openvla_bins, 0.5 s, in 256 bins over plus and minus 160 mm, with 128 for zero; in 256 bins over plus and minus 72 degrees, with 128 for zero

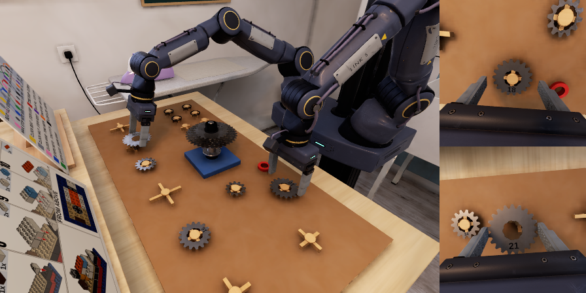R -265 -34 790, -24 88 40, -57 -46 68, 87. L 173 85 637, 0 83 56, -56 -46 68, 91. Base. Camera 482, 0 -83 -56

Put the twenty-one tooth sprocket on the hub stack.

200 99 88 125 122 127 180 128 128 128 128 128 128 211 128 128 128
